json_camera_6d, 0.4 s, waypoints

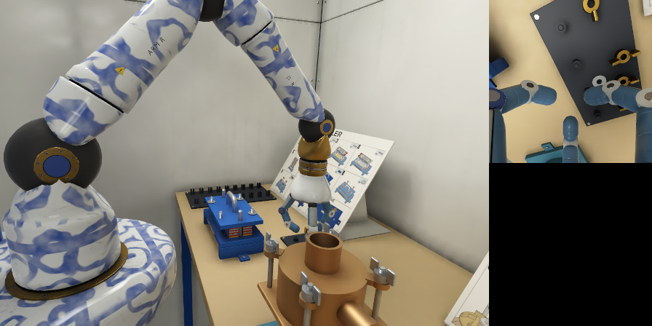R 142 165 645, -3 97 24, 83 16 -54, 34, tips 0 -25 133, 22 12 132, -22 13 132. Base. Camera 1232, 2 -97 -25
{"arm": {"position": [0.142, 0.165, 0.645], "rotation": [0.559, -0.183, 0.809, 0.829, 0.161, -0.536], "gripper": 0.034, "thumb": [0.000, -0.025, 0.133], "index": [0.022, 0.012, 0.132], "middle": [-0.022, 0.013, 0.132]}, "base": [0.000, 0.000, 0.000]}

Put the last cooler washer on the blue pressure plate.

{"arm": {"position": [0.183, 0.204, 0.647], "rotation": [0.440, -0.216, 0.872, 0.898, 0.130, -0.421], "gripper": 0.034, "thumb": [0.000, -0.025, 0.132], "index": [0.022, 0.013, 0.132], "middle": [-0.022, 0.013, 0.132]}, "base": [0.000, 0.000, 0.000]}
